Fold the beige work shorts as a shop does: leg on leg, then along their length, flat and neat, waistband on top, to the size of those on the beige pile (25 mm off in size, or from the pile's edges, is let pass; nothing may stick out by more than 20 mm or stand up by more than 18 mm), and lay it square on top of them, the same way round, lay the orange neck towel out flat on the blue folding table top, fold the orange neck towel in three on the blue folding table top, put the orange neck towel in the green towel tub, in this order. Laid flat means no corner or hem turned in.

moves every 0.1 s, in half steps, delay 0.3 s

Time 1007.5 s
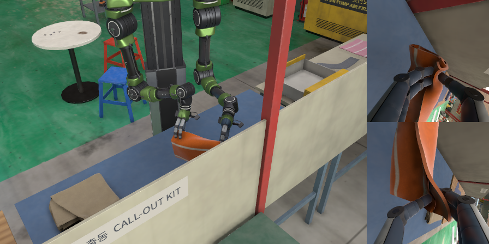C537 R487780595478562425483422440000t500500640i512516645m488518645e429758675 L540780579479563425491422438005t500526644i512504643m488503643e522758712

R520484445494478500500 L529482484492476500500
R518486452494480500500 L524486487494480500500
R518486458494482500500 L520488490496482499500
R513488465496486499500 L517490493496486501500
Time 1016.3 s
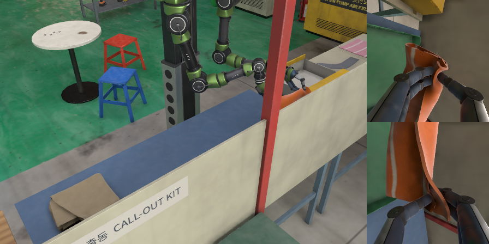C537 R619776652550557435535418454000t500500640i512516645m488518645e515755688 L663776686549557434541418459004t500525644i512504643m488503644e557758778

R529506453505494503500 L523506463505498505500
R530508450505494505500 L524510460505500505500t500470486
R530512450505494505500 L526512460507500504500
R530514450508494506500 L524514460508500506500i500518489
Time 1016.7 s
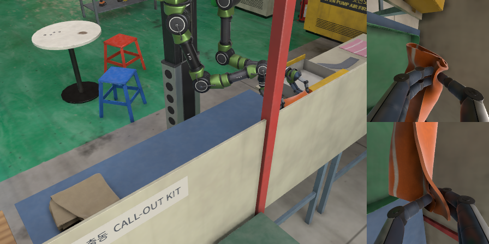C537 R624777645550560438538420454000t500500640i512516645m488518645e520753686 L667777681548560436543420458004t500525644i512504643m488503644e562759774

R531518452508494506500 L525516462508500506500
R529522453508492508500m500480492 L523520463508500506500
R529528453508492508500 L521528463508500506500
R529532455508492508500 L521532463508498506500
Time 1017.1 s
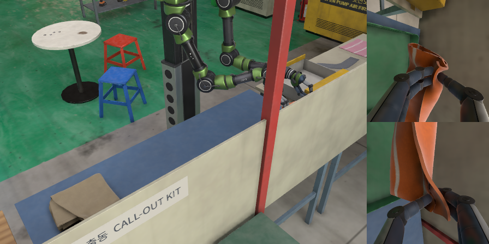C537 R629779638550564442542423452000t500500640i512516645m488518644e527751682 L672779674546564438545423454004t500525644i512504643m488503644e569758769

R528538457508494508500 L522538465510498508500
R524542460510496508500 L519542470510498508500
R520546468510496508500t500521486 L516546475510500508500
R516546475510496508500 L511548480510500508500
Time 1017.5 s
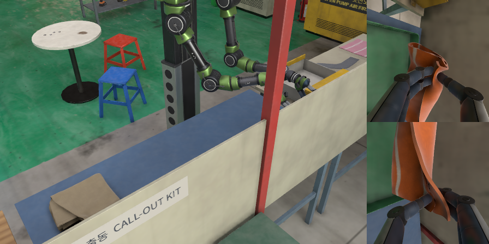C537 R634784631550568446546427450000t500500640i512516645m488517644e532748678 L675784669544568441547427451004t500525644i512504643m488503644e573758765

R506548486509498510500m500480492 L506548490510500508500
R501546496509500510500 L501546496511500509500
R495546504511500509500 L497548503511500509500
R492546508511502509500 L493546506511500509500
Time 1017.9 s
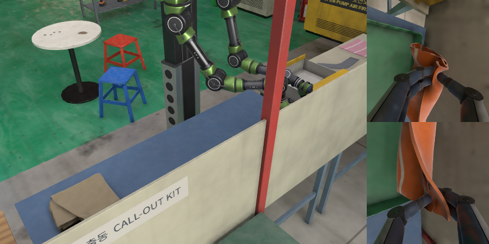C537 R637791626548573451551432448000t500500640i512516645m488517644e538744674 L678791665541573445550432447004t500524643i512503643m488503644e579756761

R489546511511502509500 L492548510513500509500
R486546516511502509500 L491546511513500509500m500521487
R483544521511502509500 L488542516513500509500
R478542527511504509500 L484540519511500509500
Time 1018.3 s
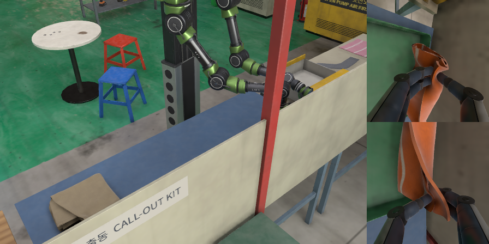C537 R637800627542579455554438443000t500499640i512516645m488517644e541741672 L677800665537579450554438442004t500524643i512503643m488503644e581755758

R474538532511504509500 L480538526510498508500
R469536538511506509500 L477536529510498508500
R467536540511506509500 L476536534512500507500
R466536542511506509500m500480492 L474534534513500509500
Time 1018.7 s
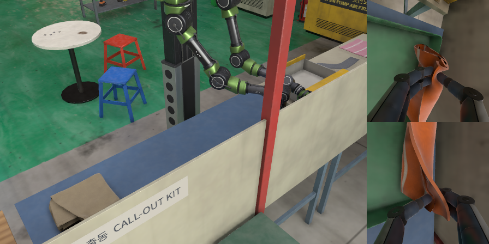C537 R634807630537583459556445439000t500499641i512516645m488517644e542740672 L675807668533583455556445439004t500524643i512503643m488502645e581755758

R467534540511504509500 L476536534513500509500
R469536538511504509500 L475536532511500509500
R471536537511504509500 L475538530510500508500t500471487i500519488
R471538537511504509500 L475538530510500508500
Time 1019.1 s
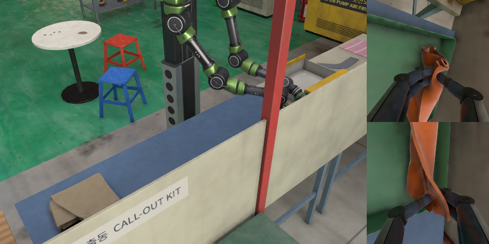C537 R629814637532587463557451434000t500499641i512515645m488517644e540742673 L672813673529587461559451435004t500524643i512503644m488502645e579756760

R471538537511504509500 L477538529512500507500
R470538535512504507500t500522485 L479536529513500509500m500522486
R474536532510504508500 L480536526511500509500
R476536527510504508500 L482536524510498508500t500471487
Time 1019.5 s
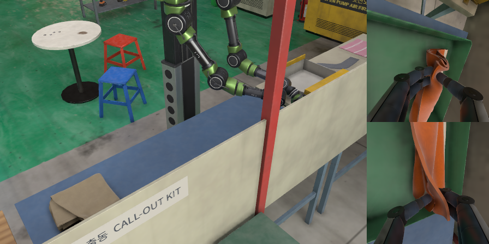C537 R625820642526591467558458430000t500499641i512515645m488517644e540742675 L668820678525591466561458433004t500523643i512503644m488502645e577757762

R481532522510504506500 L484534519508498506500
R484532519508502506500 L488532516508500506500
R487528514507502504500 L489528511508500506500
R489526513505502505500 L491524511
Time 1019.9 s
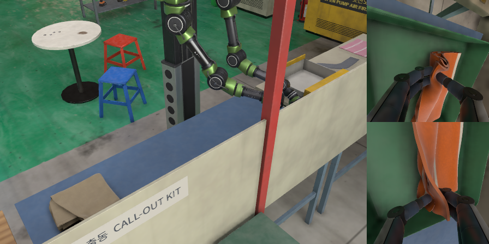C537 R621826647522594472558465427000t500499641i512515645m488517644e540743675 L665826682521593471563465431004t500523643i512503644m488502645e577757762

R488522509505502503500 L492522508505500503500i500520487m500523485
R490518509505502503500 L493520506505500503500
R493514506 L495516505
R495510504 L497510503
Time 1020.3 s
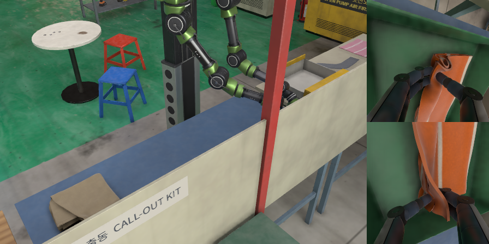C537 R619831649519595475558469425000t500499641i512515645m488517644e542741675 L664830684519595475563469429004t500523643i512503644m488502645e577757762

R497508503502500501500 L499506502502500501500
L498502501
R496500501
hold
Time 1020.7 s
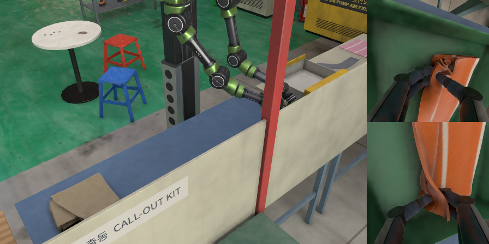C537 R619833650518595476558470424000t500499641i512515645m488517644e542741674 L663833684518595476563470429004t500523643i512503644m488502645e578756761

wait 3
Rt500522486 Li500520488m500522486
Rt500510493i500487494m500488495 Lt500480492i500508494m500510492
Rt500487502i500503499m500503500 Lt500497499i500484501m500486500
Rt500470504i500515501m500514502 Lt500509502i500473502m500474501
Rt500468504i500518501m500516502 Lt500512503i500468502m500469501
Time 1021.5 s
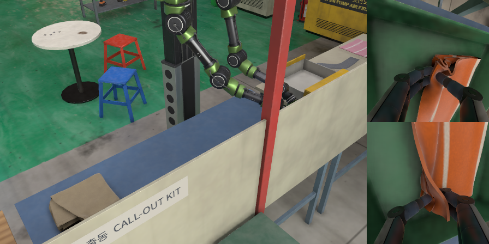C537 R619833650518596477558471424000t500499641i512515645m488517644e543740674 L663833684517596477563471428004t500523643i512502644m488501645e578756761

Rt500476503i500515502 Lt500513503i500474501m500473500
Rt500491501i500507501m500505501 Lt500506501i500487500m500487500
Rt500499500i500502500m500501500 Lt500501500i500497500m500497500
Lm500502500
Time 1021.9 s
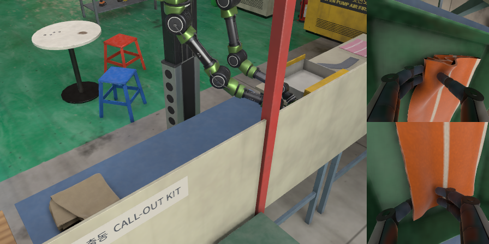C537 R618833650518596477558471424042t500471645i512529646m488529646e543740674 L663833684517596477564471428039t500531645i512474647m488474647e578756761

Lt500499500
R497498503 L497498503
hold
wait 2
R496498501 L496496501
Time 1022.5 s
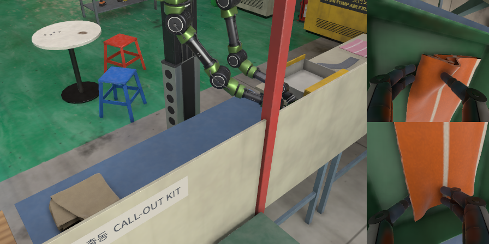C537 R619833650518596477558471424049t500466645i512532646m488532647e543740674 L663833684517596477564471428049t500534646i512468647m488467646e578756761

R496496501
hold
R497496503 L497498503
R497498503
hold
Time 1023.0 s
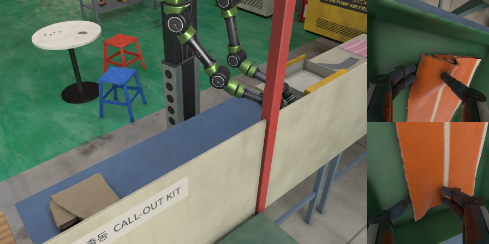C537 R618833651518596477558471424049t500466645i512532646m488532647e542741674 L663833685517596477564471428049t500533646i512468647m488468646e578756762

L498498501
hold
hold
R496496501501500502500
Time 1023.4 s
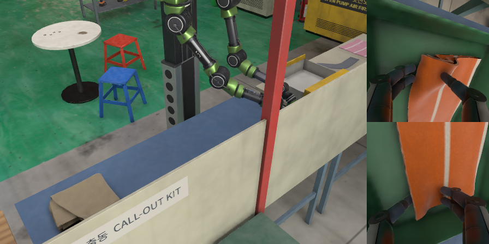C537 R618833651518596477558471424049t500466645i512532646m488532647e542741674 L663833685517596477564471428049t500533646i512468647m488468646e578757762

R496496501503500503500 L496496501503500503500
R495492504505502505500 L497494503505500505500
R493490506508502506500 L497490503508500506500
R493488506507502504500 L495488504507500504500
R495484505 L495484504507500504500
R495480504502500501500 L495478504
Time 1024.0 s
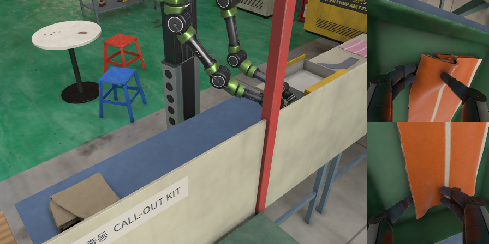C537 R618832651515597479558474423049t500466645i512532646m488532647e543740674 L662832685515597479564474428049t500533646i512468647m488468646e578756761

R493474504 L497474503
R495470504500500500500 L497470503499500498500
R495466505 L497466503498500499500
R495462505498502499500 L497462503495500497500
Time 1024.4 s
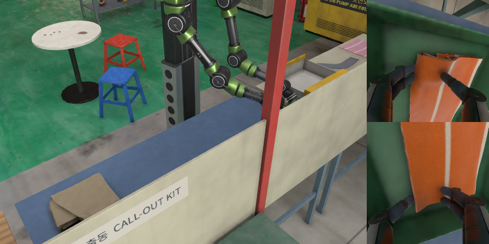C537 R617830652514597481558477422049t500466645i512532646m488532646e542740674 L662830686513597482565477427049t500533646i512468647m488468646e578756761

R495460505495500497500 L497460503495500497500
R493458506492500494500 L495458505492500494500
R493454506490500492500 L493454506490500492500
R490452509487500489500 L492450508487500489500
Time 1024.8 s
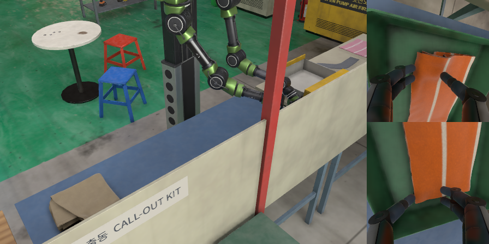C537 R617824653514597480558476422049t500466645i512532646m488532646e539743675 L662824686515597480564475428049t500533646i512468647m488468646e576757763

R490448509484500488500 L491448511484500488500
R491446511482500486500 L489446511482498488500
R489444511480500487500 L489444513482500486500
R489442513480500487500 L489442513479500485500
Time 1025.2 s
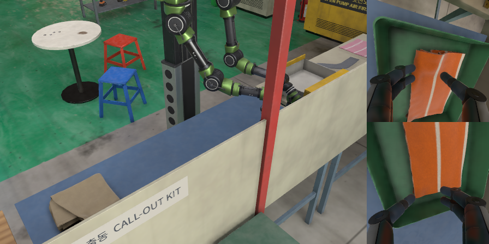C537 R616818653519595475557469424049t500466645i512532646m488532646e534746678 L661818687519595475563469429049t500533646i512468647m488468646e573758766

R487440514477500485500 L489440513479500483500
R488440516477500484500 L487440514477500484500
R487442514477500484500 L487442514477500484500
R489450513481500484500 L489450513479500485500
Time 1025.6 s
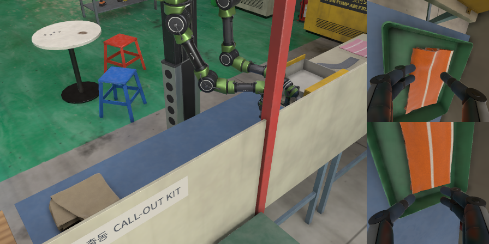C537 R615808655526589464554455428049t500466645i512532646m488532646e525751683 L660808689527589464560455434049t500533646i512468647m488468646e565759772

R490460509484500488500 L491460511484500488500
R493476506
L497486503
hold
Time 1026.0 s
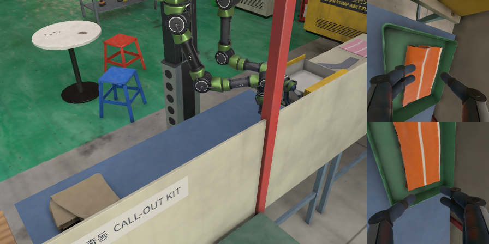C537 R613799657534582455549443434049t500466645i512532646m488532646e519754686 L658800691534582454556443439049t500533646i512468647m488468646e559759776

hold
hold
hold
hold
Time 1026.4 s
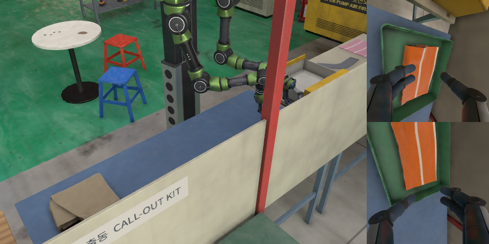C537 R613798657535581453548441435049t500466645i512532646m488532646e518754686 L658798691535581453555441440049t500533646i512468647m488468646e558758777

hold
R498498501 L496498499
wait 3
R497494503498500499500t500496500i500504500m500505500 L496494501498500499500t500504500i500496500m500496500
R497492503495500497500t500487500i500513500m500513500 L495490504495500497500t500513500i500487500m500487500
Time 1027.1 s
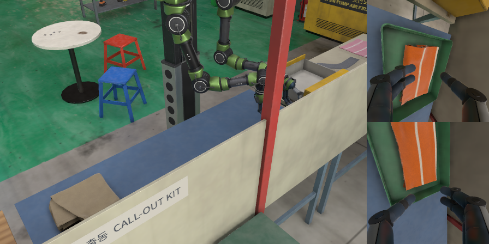C537 R613798657535581453548441435049t500466645i512532646m488532646e518754686 L658798691535581453555441440049t500533646i512468647m488468646e558758777

R495486505493500496500t500479500i500521500m500521500 L495486505493500496500t500520500i500480500m500480500
R493482506492500494500t500475500i500525500m500526500 L493480506492500494500t500525500i500475500m500475500
R492476508492500492500t500474500i500525500m500527500 L494474508490500492500t500527500i500477500m500473500
R490472509489502491500t500479500i500519501m500522500 L492470508489500491500t500521500i500478500m500478500
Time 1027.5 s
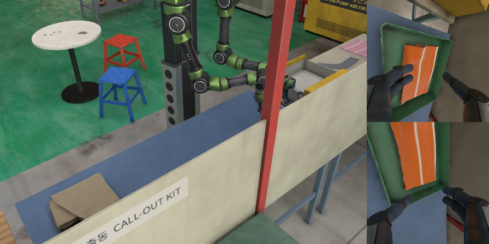C537 R613797658536580451548439436072t500455646i512544647m488543647e517754687 L658797691536580451554440441071t500545646i512457647m488457647e557758778

R488468509487502489500t500487500i500513500 L491468511487500491500t500513499
R489464511485500490500i500507499m500505499 L489464511485500490500i500492499
R489462511485500490500t500498500 L489460511485500490500m500498500
R489460511485500490500 L489460511484500488500t500501500
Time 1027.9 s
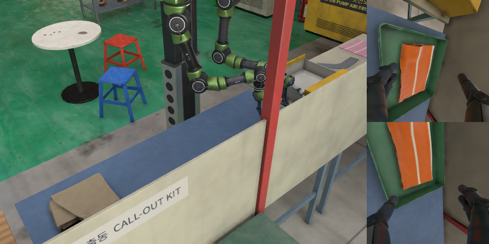C537 R612793659539575447544434439126t500427646i512571647m488573647e514755688 L657793692539575447551434445126t500573646i512428647m488428647e554758780

R489460513484500488500 L489460511484500488500
R487460512484500488500 L489460511484500488500
R487460512484500488500 L489460511485498490500
R487460512485500490500 L489458511485498490500
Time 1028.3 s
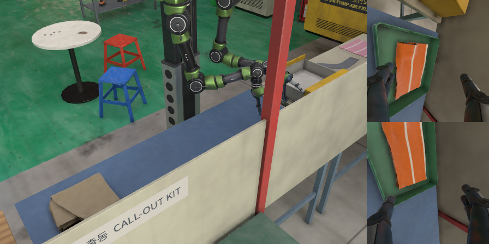C537 R611787660543568441540427445126t500425646i512574646m488574646e510756690 L656787694544568441547427451126t500575646i512426646m488425647e550757782

R487460512485500490500 L487460512485500490500
R489460513485500490500 L487458512485500490500
R489458513485500490500 L487458514485500490500
R487458514485500490500 L487458514487500489500
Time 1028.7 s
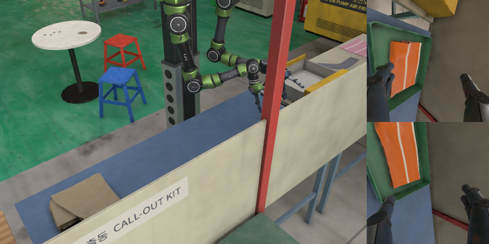C537 R609781662547561436536421451126t500425646i512574646m488574646e507757690 L654781695547561437544421457126t500575646i512426646m488425647e547757783

R487458512487500489500 L489458513487500489500
R487458512487500489500 L489458511487500489500
R489460511487500491500 L489460511487500489500
R489464511487500491500 L489462511487500491500
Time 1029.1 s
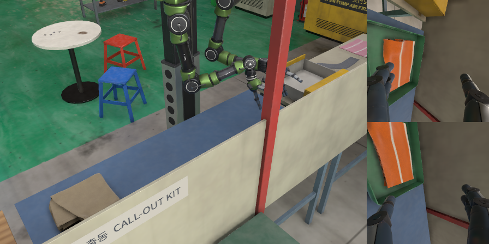C537 R608774664551552431531414459126t500425646i512574646m488574646e503758692 L652774697551552432538415464126t500575646i512426646m488425647e543756785

R489468511490500492500 L490466509490500492500
R490472509492500492500 L490472509490500494500
R491476506492500494500 L491476506492500494500
R493482506 L493482506
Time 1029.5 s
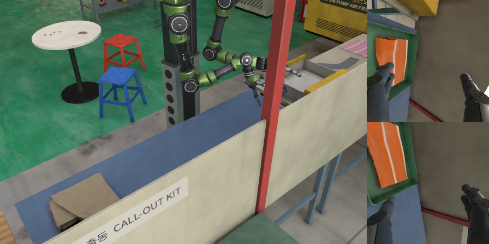C537 R606768666553545428527410464126t500425646i512574646m488574646e501758692 L651768699553545428534411469126t500575646i512426646m488425647e540755787

R495488504 L495488504497500497500
hold
hold
hold
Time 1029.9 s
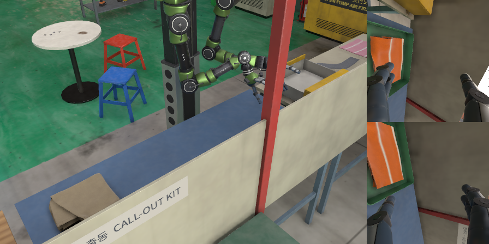C537 R605764667554541427524409467126t500425646i512574646m488574646e500758692 L650765700554541427532409472126t500575646i512426646m488425647e539755787

hold
hold
hold
hold
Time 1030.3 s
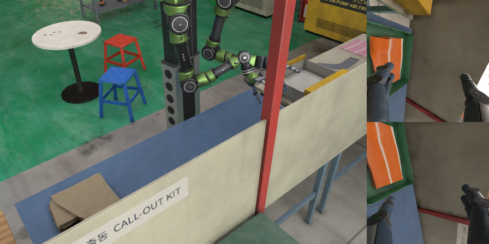C537 R605764667554541427524409467126t500425646i512574646m488574646e500758692 L650764700555541427531409473126t500575646i512426646m488425647e539755787

hold
hold
hold
hold
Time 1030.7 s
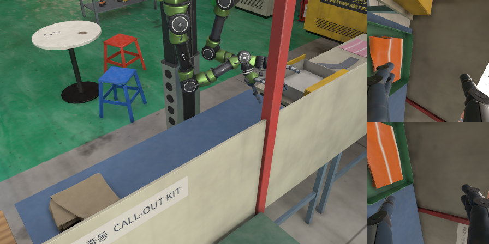C537 R605764667554541427524409467126t500425646i512574646m488574646e500758692 L650764700554541427531409473126t500575646i512426646m488425647e539755787

hold
hold
hold
hold
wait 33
done
